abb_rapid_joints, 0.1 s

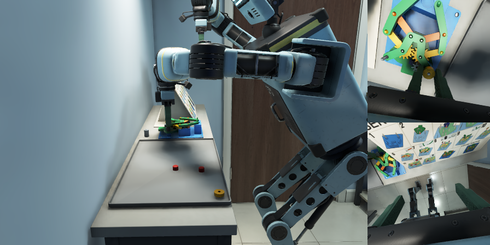R joints 159 40 -88 107 -53 105 -107, 398 -169 1145, 0 0 -100, 0 -100 0, 110. L joints 128 25 -99 93 96 -84 -103, 530 95 887, 0 1 -100, -17 99 1, 24. Torso joints 356. Base. Camera 406 1185 1181, 6 -96 -27, -100 -5 -3
T_ROB_R: MoveAbsJ [158.6,39.8,-88.1,107.4,-53.4,105.0,-106.9], vmax, fine, tool0;
T_ROB_R: g_MoveTo 110.0;
T_ROB_L: MoveAbsJ [128.2,24.8,-98.9,93.4,96.3,-84.2,-102.8], vmax, fine, tool0;
T_ROB_L: g_MoveTo 24.2;
Set_torso [356.1];
Set_base [0.0,0.0,0.0];

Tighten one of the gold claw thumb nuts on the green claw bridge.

T_ROB_L: MoveAbsJ [127.6,25.2,-97.7,93.7,95.8,-84.9,-132.1], vmax, fine, tool0;
T_ROB_L: g_MoveTo 18.3;
Set_base [0.0,-0.1,0.0];
